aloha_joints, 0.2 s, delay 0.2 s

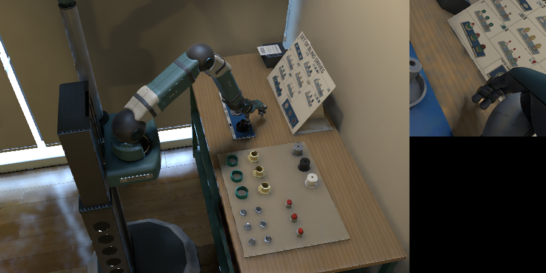R joints -28 60 96 -21 0, 613 311 38, 12 7 -99, 87 47 14, 64, tips 15 7 125, 24 86 126, 6 87 125. Torso joints 677. Base. Camera 120 -1072 1434, 13 68 -72, 98 -20 -1
[-0.489, 1.051, 1.668, -0.364, 0.000, 0.67, 0.015, 0.007, 0.125, 0.024, 0.086, 0.126, 0.006, 0.087, 0.125, 0.677, 0.000, 0.000, 0.000]

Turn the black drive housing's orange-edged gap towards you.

[-0.534, 1.042, 1.693, -0.378, 0.000, 0.67, 0.015, 0.008, 0.125, 0.024, 0.086, 0.126, 0.006, 0.087, 0.125, 0.677, 0.000, 0.000, 0.000]
